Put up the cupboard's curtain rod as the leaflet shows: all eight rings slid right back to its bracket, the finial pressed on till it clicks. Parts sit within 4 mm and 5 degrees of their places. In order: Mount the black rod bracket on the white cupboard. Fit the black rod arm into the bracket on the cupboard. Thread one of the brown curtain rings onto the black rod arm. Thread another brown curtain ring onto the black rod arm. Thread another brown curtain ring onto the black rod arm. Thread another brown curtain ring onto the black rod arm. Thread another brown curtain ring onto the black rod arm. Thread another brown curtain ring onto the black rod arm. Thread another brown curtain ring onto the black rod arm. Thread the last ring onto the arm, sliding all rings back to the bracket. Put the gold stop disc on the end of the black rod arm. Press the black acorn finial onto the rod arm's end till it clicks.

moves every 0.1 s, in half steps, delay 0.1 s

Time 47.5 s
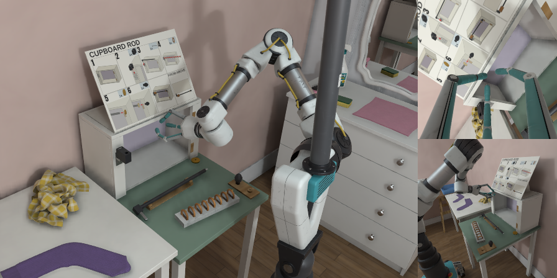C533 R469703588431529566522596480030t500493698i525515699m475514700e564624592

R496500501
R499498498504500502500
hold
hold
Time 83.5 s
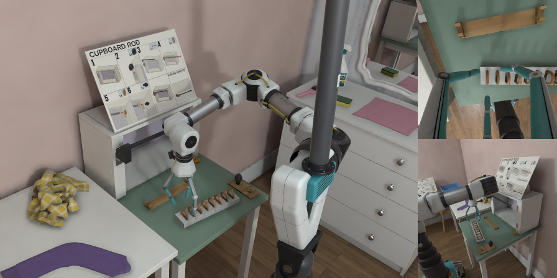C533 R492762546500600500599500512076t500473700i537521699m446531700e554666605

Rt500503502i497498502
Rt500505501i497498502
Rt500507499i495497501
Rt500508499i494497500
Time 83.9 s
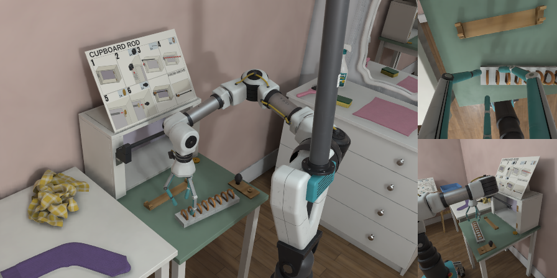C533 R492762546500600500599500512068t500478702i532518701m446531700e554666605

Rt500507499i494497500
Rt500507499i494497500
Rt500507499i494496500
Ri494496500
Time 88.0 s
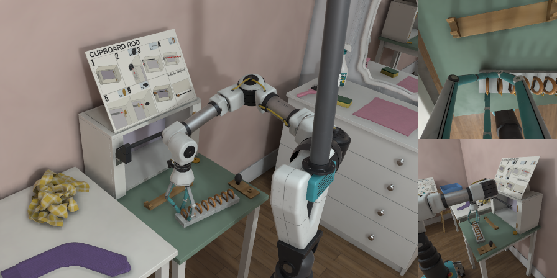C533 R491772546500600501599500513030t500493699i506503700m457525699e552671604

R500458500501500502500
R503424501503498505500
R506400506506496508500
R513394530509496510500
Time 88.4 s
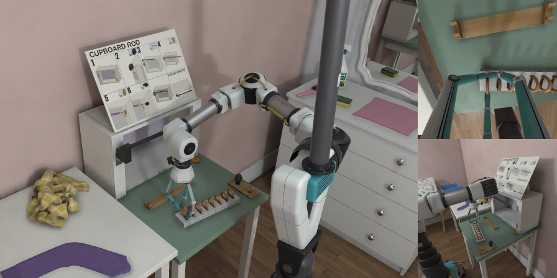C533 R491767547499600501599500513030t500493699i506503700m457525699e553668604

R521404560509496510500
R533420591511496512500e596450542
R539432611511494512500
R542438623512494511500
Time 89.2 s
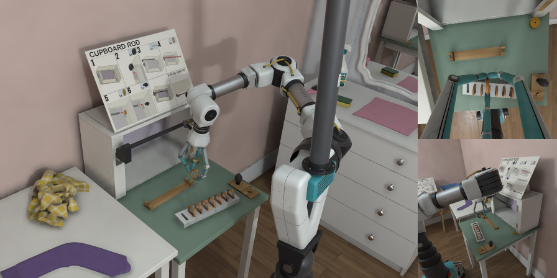C533 R499743575486598511597512519030t500493699i506503700m457525699e582655615

R543444628513494513500e627498516
R543444628513494513500
R543444628514496510500
R543442628514496510500
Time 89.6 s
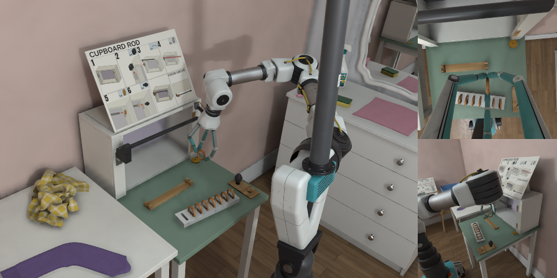C533 R505734596478596517596518523030t500493699i506503700m457525699e602654619

R543444628515496512500
R542444626513496513500
R537446622513496513500e586520492
R518450609515496512500e560512493
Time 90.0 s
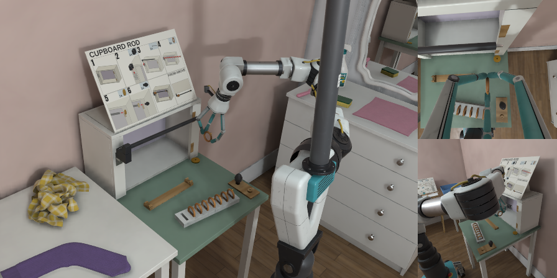C533 R511725617472593523594522526030t500493699i506503700m457525699e619657619

R496458594515496512500e533504495
R467466573515496512500
R449474553514496510500
R455482533510496508500
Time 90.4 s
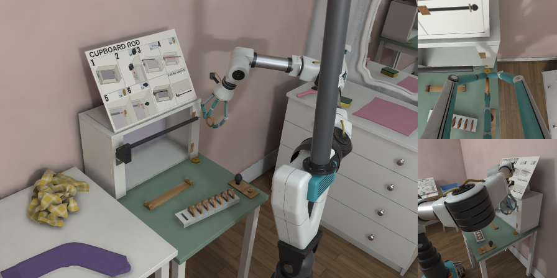C533 R512718634465589529592526530030t500493699i506503700m457525699e626658618

R471488515506498506500
hold
hold
hold
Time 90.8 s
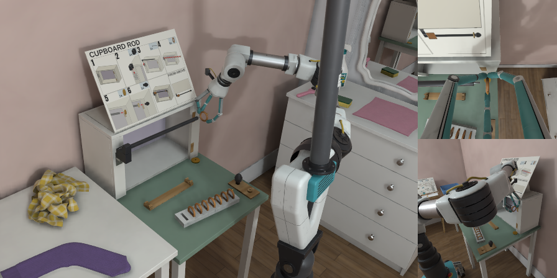C533 R506716639462587532590528533030t500493699i506503700m457525699e622657619

hold
R488498489
R475500481499500503500
R457498461
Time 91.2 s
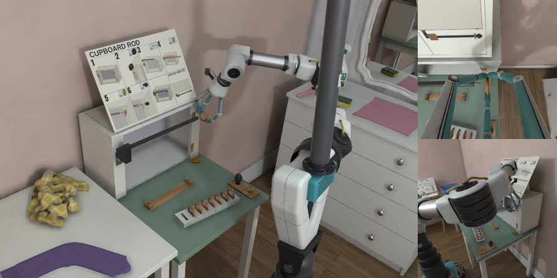C533 R505716638461586532590528533030t500493699i506503700m457525699e622657619

R442496443
R428492421e425474500
R417492406e410466495
R408492396
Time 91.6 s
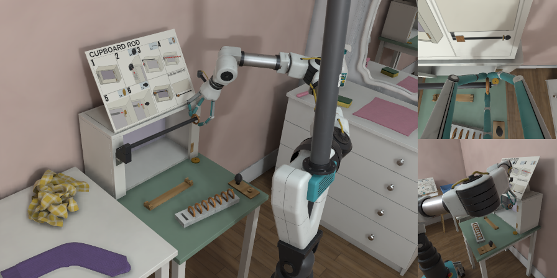C533 R496716630460586532590529533030t500493699i506503700m457525699e614655619

R405492391
R402492387
R404494389e384474474
R418496403498498501500e403478474
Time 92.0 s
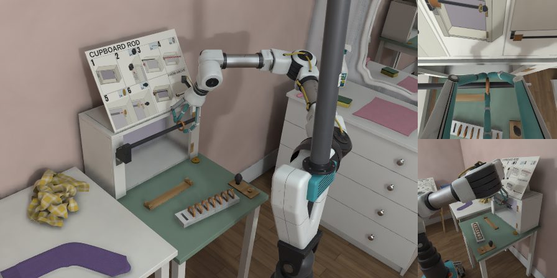C533 R481715613461586532590529532030t500493699i506503700m457525699e596649617

R437500424
R462502454
hold
hold
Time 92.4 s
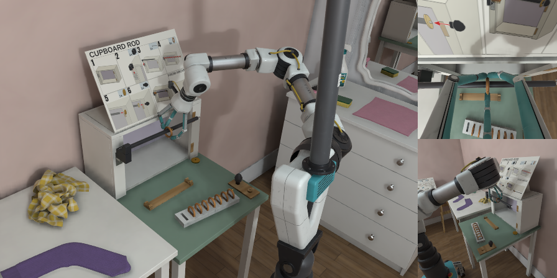C533 R471716602460586531590529533030t500493699i506503700m457525699e582646613

hold
hold
hold
Rt500501500i499500499m491505500
Ri498500499
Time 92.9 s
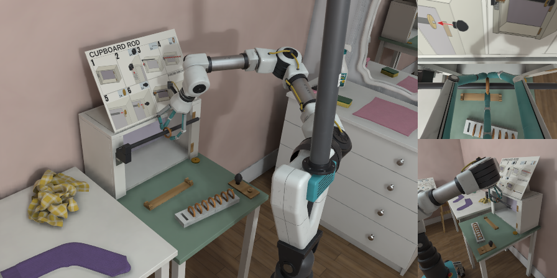C533 R470716602460586531590530533030t500493699i506503700m457525699e581646612

Rm491505500
Rm495503500
Ri501500500m499501500
hold
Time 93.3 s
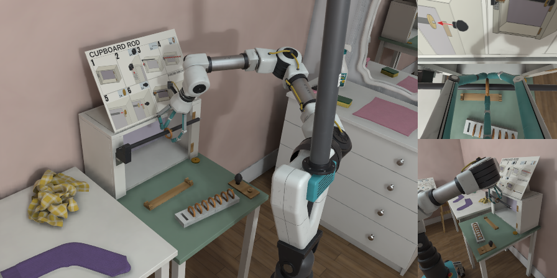C533 R470716602460586531590530533037t500494699i505504699m447531700e581646612

Rm501499500
Ri500499500
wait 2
R507478493499502498500
R516458484497502495500
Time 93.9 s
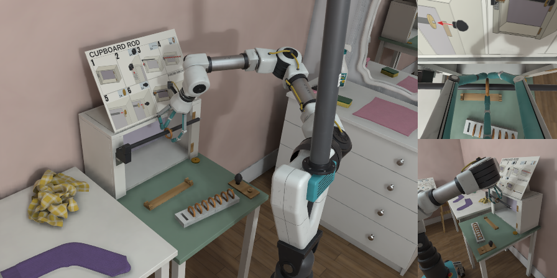C533 R470716602460586531590530533037t500494699i506504700m448530700e581646612

R534444468492504491500
R553446450489504488500
R562474431486506486500
R563508419484506484500
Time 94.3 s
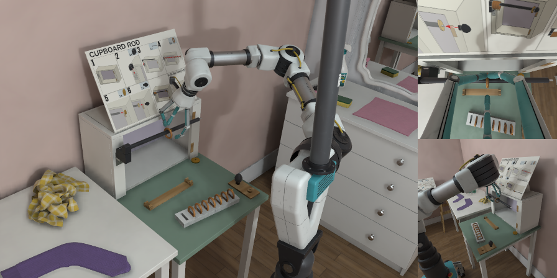C533 R475709598464589528591528531037t500494699i506504700m448530700e583643612

R555550413483506482500
R542578412483506482500e473518499
R532596411483506482500
R527602412483508482500
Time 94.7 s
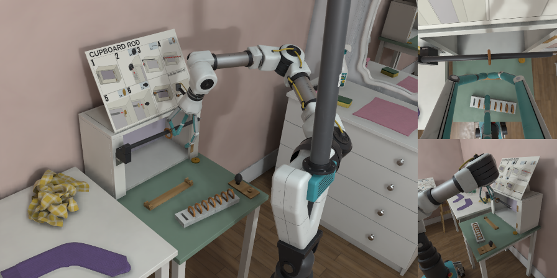C533 R484714585472594522594522526037t500494699i506504700m448530700e582643612

R527608412483508482500
R526608413483506482500
R524608414486506483500
R524608414486506483500e444552492
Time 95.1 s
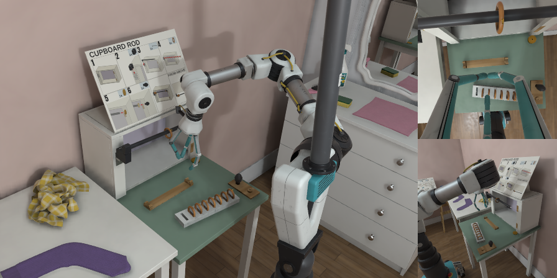C533 R489731571482597514597515520037t500494699i506504700m448530700e574649611

R523608417486508483500e444550489
R525608423483508482500
R527604436483508482500
R524596450484506484500
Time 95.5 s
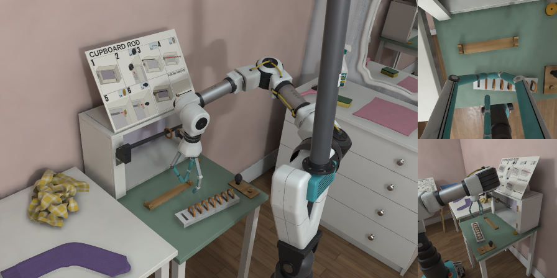C533 R494749558492599507599507515037t500494699i506504700m448530700e565656609

R520568469489504488500
R512538482
hold
hold
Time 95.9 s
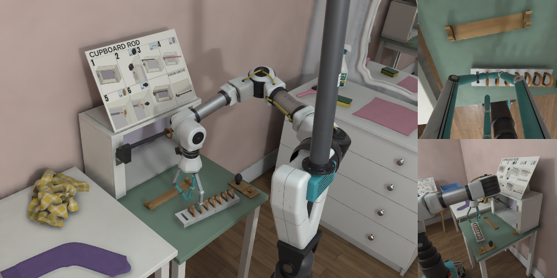C533 R497762552500600501599500512037t500494699i506504700m448530700e561664608

R501500497
hold
R499502498
R497516499
R497534502
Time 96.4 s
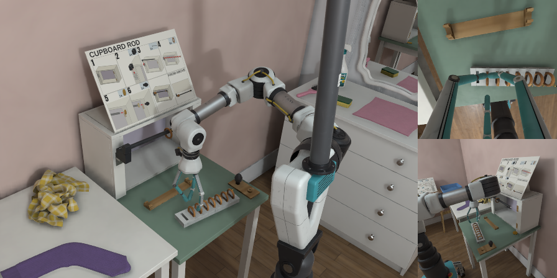C533 R498762551500600500599500512037t500494699i506504700m448530700e560665609

R498548501
R498550501
R502540496
R504526492
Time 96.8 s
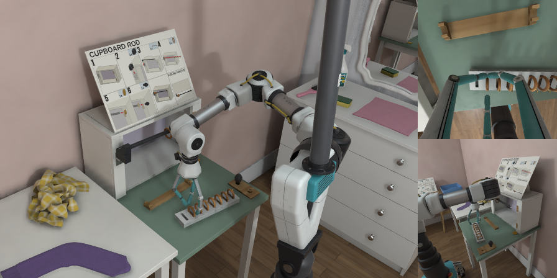C533 R497769552500600500599500512037t500494699i506504700m448530700e559669608

hold
R503504493
hold
hold
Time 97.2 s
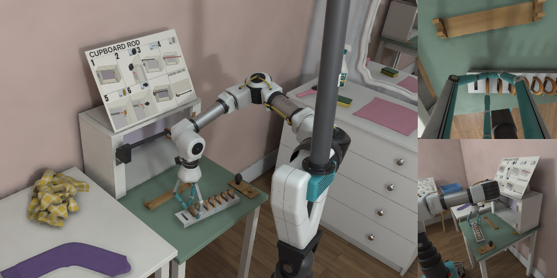C533 R498772551500600500599500512037t500494699i506503700m448530700e559671608

Ri499500500
Rt500499500i498500500
Rm509495500
Ri497499499
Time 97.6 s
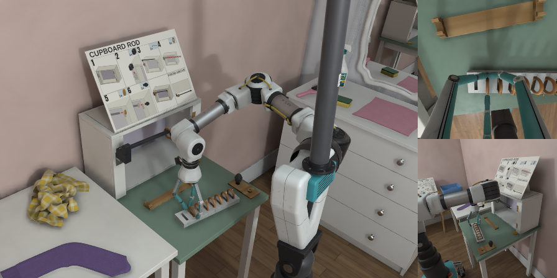C533 R498772551500600500599500512037t500493700i506503700m448530700e559671608

Rt500501500m509495500
Rm505497500
Rt500502500m509495500
Rt500503500
Rt500504499i498500499m509495500
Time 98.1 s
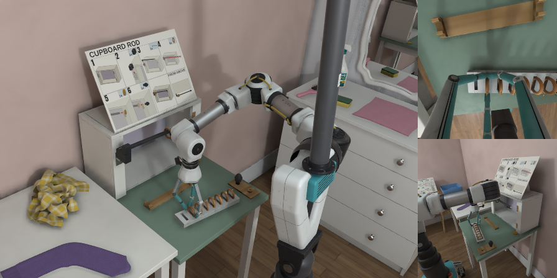C533 R498772551500600500599500512030t500493700i505503700m456525700e559671608

Rt500505498
hold
Ri497500498
hold
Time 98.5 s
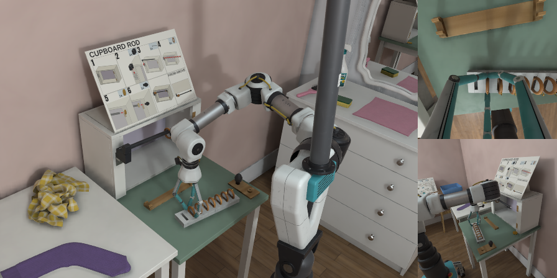C533 R498772551500600500599500512030t500494700i506504700m457525700e559671608

hold
R501480497
R502458499
R502426499502498503500e518454505
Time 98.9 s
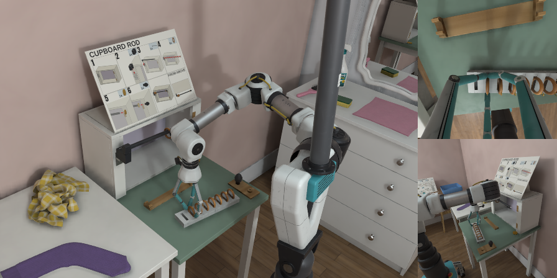C533 R498772551500600500599500512030t500495699i506504699m457525700e559670608

R503404505507496507500
R509398528509496510500
R517404554511494512500
R524418585511494512500
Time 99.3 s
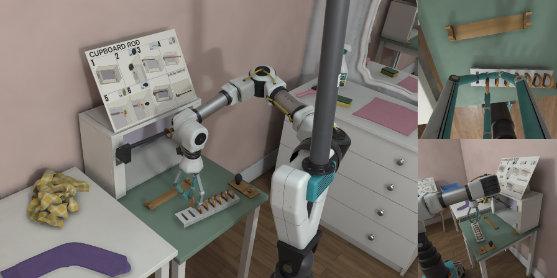C533 R498759552497600503599503514030t500495699i506504699m457525700e562662609

R527430607511494512500
R530436620512494511500
R532440623512494511500e618480532
R532442623513494513500
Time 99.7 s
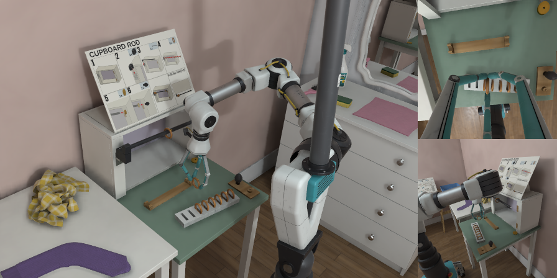C533 R501747568489599508598509517030t500495699i506504699m457525700e578657615

R531442624513494513500
R531442624513496513500
R531442624513496513500
R532442626513496513500
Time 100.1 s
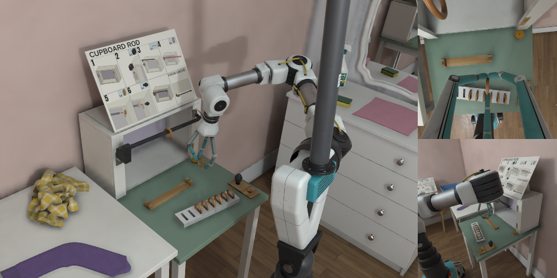C533 R505738589482597514597515521030t500495699i506504699m457525700e596655618

R532442626515494512500e603510503
R532442626515494512500e600506498
R531442624515494512500
R528444621513496513500
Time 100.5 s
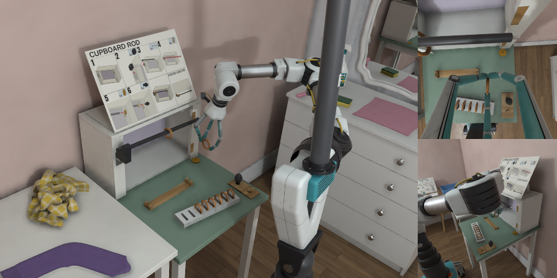C533 R510729609475595520595520525030t500495699i506504699m457525700e613656619

R523446617513496513500
R507450604513496513500
R487456588515494512500
R464466568515494512500
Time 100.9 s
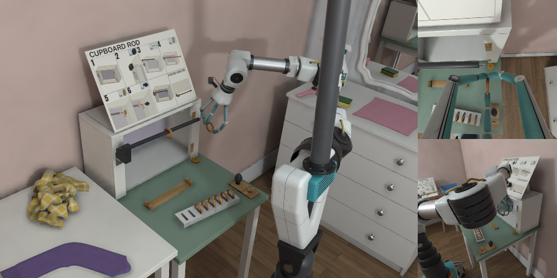C533 R513721629468591525592525529030t500495699i506504699m457525700e624658618

R448474552514496510500
R455482530510496508500
hold
R489494502
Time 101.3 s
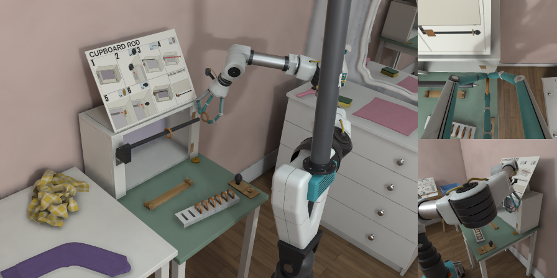C533 R506716639462587530590527534030t500495699i506504699m457525700e622658619

R499496498502500503500
hold
R501498497
R501498494
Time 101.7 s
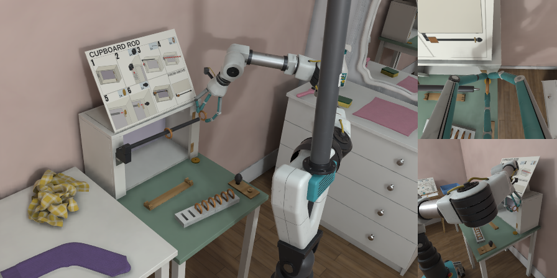C533 R505716640461586531590528534030t500495699i506504699m457525700e622658619

R499498484
R497498471498498501500
R485496457497496502500e494492499
R470494445
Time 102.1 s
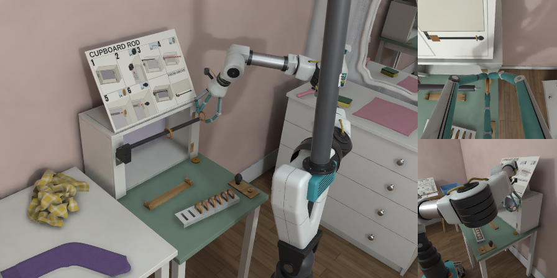C533 R504716638460586531589529535030t500495699i506504699m457525700e622658619

R449494431
R431494419
R416492407
R407492398
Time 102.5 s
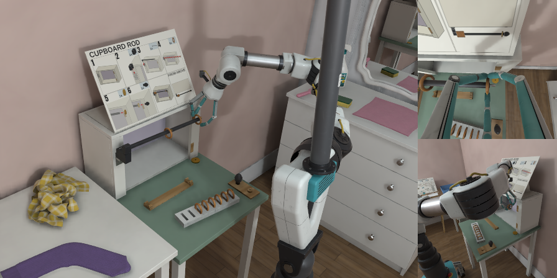C533 R498716629459586530589530535030t500495699i506504699m457525700e615655619

R402492394e387466487
R405494395e388466481
R420498409
R439500430
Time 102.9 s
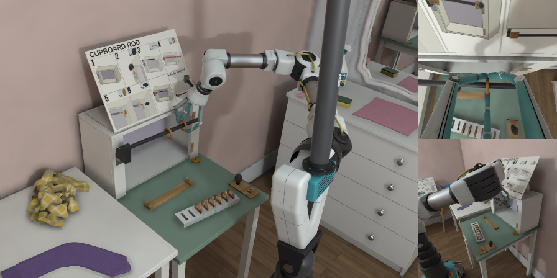C533 R483715613459586530589530535030t500495699i506504699m457525700e598649617

R464502457
hold
hold
hold
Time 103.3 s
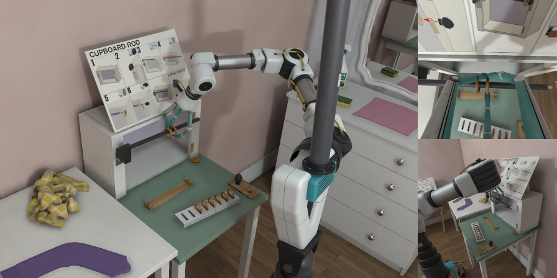C533 R475715605459586530589530535030t500495699i506504699m457525700e588647615

R499498496
hold
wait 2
Rt500498500i498498501m491505500
Rt500497501i497497501
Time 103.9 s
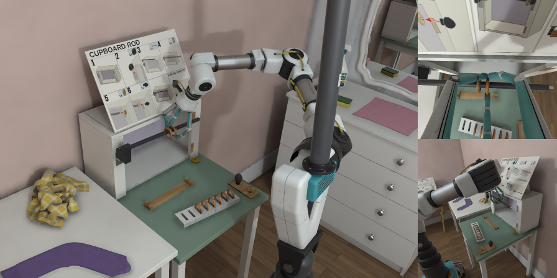C533 R475715605459586529589530535030t500495699i506504699m457525700e588647615

Ri498496501m491505500
Rt500499500i500499500
Rt500502499i500501499m499501499
Rm501500499
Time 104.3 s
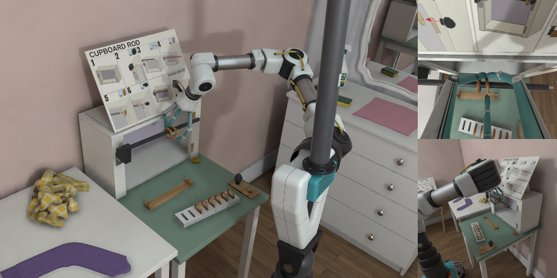C533 R475715605459586529589530535038t500491700i505502700m447531700e587647615

hold
hold
hold
R507478493499502498500
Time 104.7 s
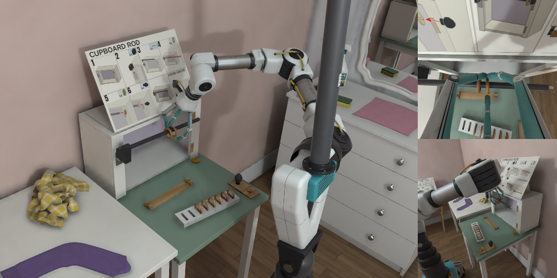C533 R475715605459586529589530535036t500493699i505503699m448531700e587647615

R515458487498502497500
R533442470493504493500
R551446451488506489500
R562474431486506486500
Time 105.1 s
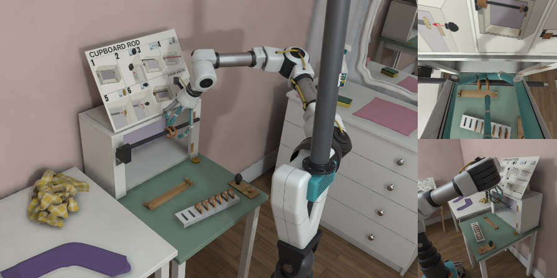C533 R477711603461587529589529534037t500493699i505504699m448531700e588645614

R566508419484508484500e512492499
R558548415483508482500e494502499
R546576414483508482500e478514500
R537596415484508480500
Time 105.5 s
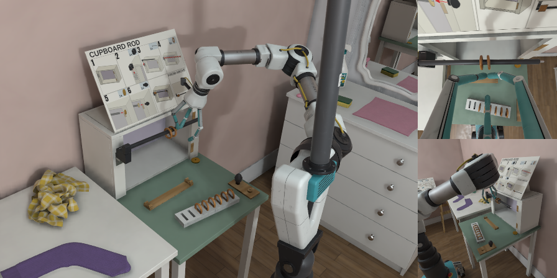C533 R487711592468592523593525528037t500493699i505504699m448531700e590643614

R531604414485506481500
R530608415485508481500
R530610415483508482500
R528610416483508482500
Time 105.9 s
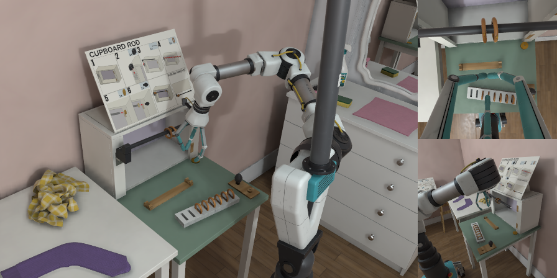C533 R494727578479596516596517523037t500493699i505504699m448531700e583647613

R529610418483508482500e446548495
R528608421486508483500
R530606427486508483500
R528604438486508483500
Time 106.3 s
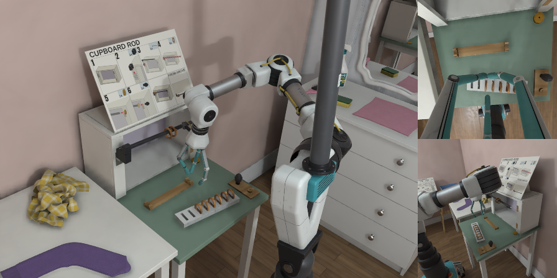C533 R499745565489599508598509517037t500493699i505504699m448531700e574654613

R528596452486508483500
R520568469489506488500
R510538483
hold
